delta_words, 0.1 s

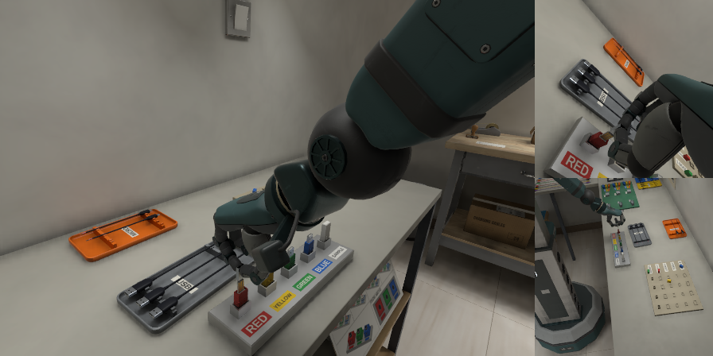R -21 251 324, -1 99 15, -72 -11 69, 0, tips 18 36 106, 19 52 108, 7 44 64. Base. Camera 328, 2 35 94, 100 -5 0

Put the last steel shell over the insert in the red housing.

R down 2 near 1 tipnear 2 tipright 2 open 1t501503499i500497498m500500501 B500500500
